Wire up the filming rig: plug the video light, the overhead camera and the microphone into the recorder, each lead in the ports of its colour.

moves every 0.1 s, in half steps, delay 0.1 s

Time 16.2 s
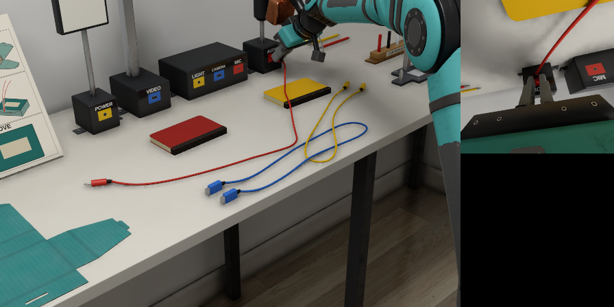C529 R528644627455572552424500434011

hold
hold
hold
R502492494
R508484488
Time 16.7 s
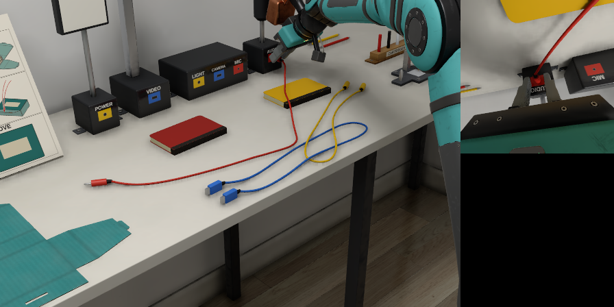C529 R528644627455572552424500435027

R512464471500498500500
R516444451500496500500
R510430424498492499500
R495426403498486499500
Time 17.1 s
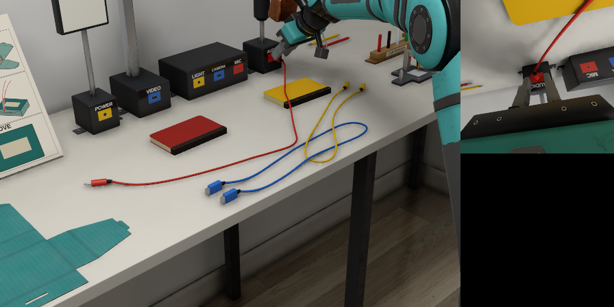C529 R530640623454572552425500434027

R471436385499482499500
R449452379499476499500
R433468375499474499500
R424478376499472499500
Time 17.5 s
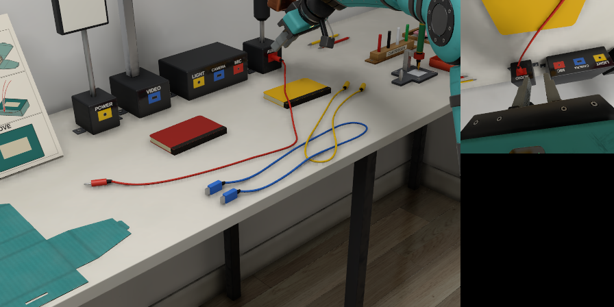C529 R527630607450573547431500428027

R417486379499472498500
R414488379499472498500
R413492380499472498500
R411492379499472498500
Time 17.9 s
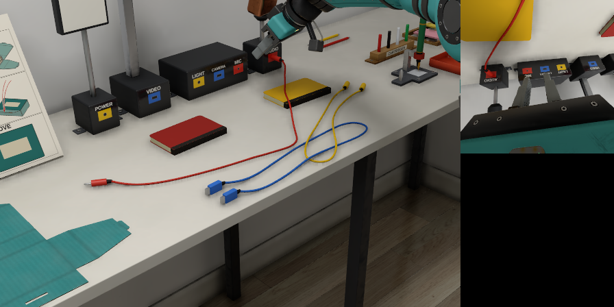C529 R516627589445574540442500419027

R412494381499470498500
R412494380497470499500
R412496381497472499500
R410496381497472499500
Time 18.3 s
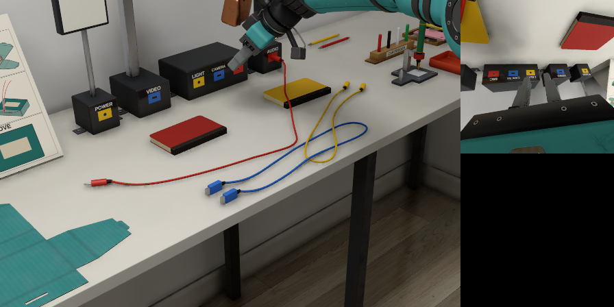C529 R500626568440574529457501410027

R410498382499472498500
R412498382500470500500
R411500382500470500500
R413502382498470501500
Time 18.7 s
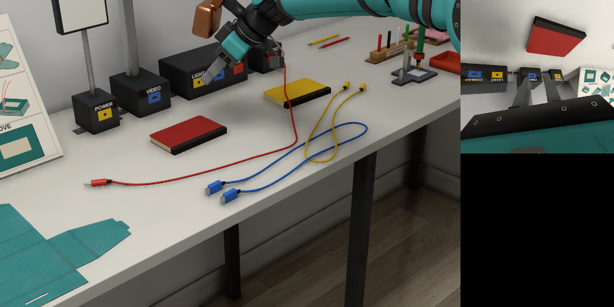C529 R485626549437575519472500404027

R413502382498472499500
R413502383498472498500
R412504383500472498500
R413508384500470500500
